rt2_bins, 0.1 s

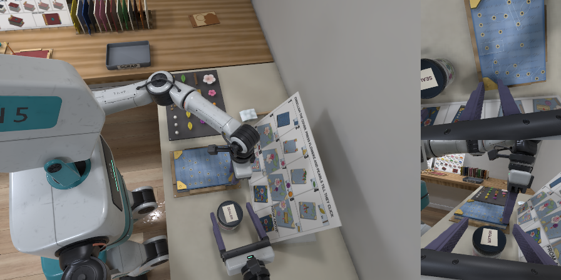R 438 -186 96, 7 95 -31, 100 -7 0, 105. L 507 -60 45, 0 0 -100, 19 98 0, 31. Base. Camera 284 -343 898, 20 45 -87, 94 -35 3

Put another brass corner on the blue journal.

0 128 128 128 128 128 128 47 128 128 126 128 128 128 206 128 128 128
